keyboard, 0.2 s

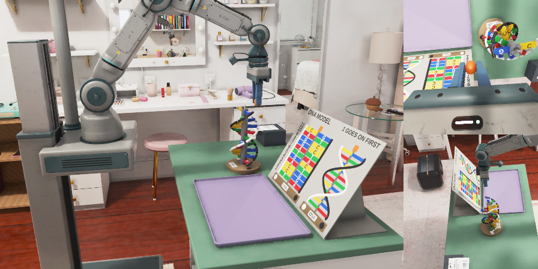R 190 269 1237, 1 100 1, -17 0 99, 21. Base. Camera 1319, -1 30 95, 100 2 0

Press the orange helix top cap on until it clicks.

> a12 r14 w42 x21
